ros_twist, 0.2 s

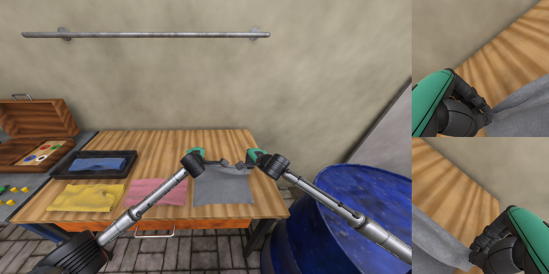R 535 -197 903, 25 0 -97, 97 1 25, 0, tips 16 36 125, 21 49 125, 4 49 125, -13 47 122, -27 49 109. L 541 25 903, 24 0 -97, -97 -1 -24, 0, tips 17 -39 125, 20 -53 126, 3 -52 125, -13 -47 121, -27 -49 109. Base. Head 0 34. Camera 112 0 1390, 79 0 -61, 0 -100 0

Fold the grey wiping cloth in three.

right_twist: {linear: {x: -0.069, y: 0.008, z: -0.006}, angular: {x: 0.00, y: -0.20, z: 0.00}}
right_gripper: {position: 0.000}
right_thumb: {thumb_x: 0.000, thumb_y: 0.000, thumb_z: 0.000}
right_index: {index_x: 0.000, index_y: 0.000, index_z: 0.000}
right_middle: {middle_x: 0.000, middle_y: 0.000, middle_z: 0.000}
right_ring: {ring_x: 0.000, ring_y: 0.000, ring_z: 0.000}
right_little: {little_x: 0.000, little_y: 0.000, little_z: 0.000}
left_twist: {linear: {x: -0.065, y: 0.008, z: -0.007}, angular: {x: 0.04, y: -0.20, z: 0.00}}
left_gripper: {position: 0.000}
left_thumb: {thumb_x: 0.000, thumb_y: 0.000, thumb_z: 0.000}
left_index: {index_x: 0.000, index_y: 0.000, index_z: 0.000}
left_middle: {middle_x: 0.000, middle_y: 0.000, middle_z: 0.000}
left_ring: {ring_x: 0.000, ring_y: 0.000, ring_z: 0.000}
left_little: {little_x: 0.000, little_y: 0.000, little_z: 0.000}
cmd_vel: {linear: {x: 0.000, y: 0.000}, angular: {z: 0.00}}
head: {pan: 0.00, tilt: 0.00}
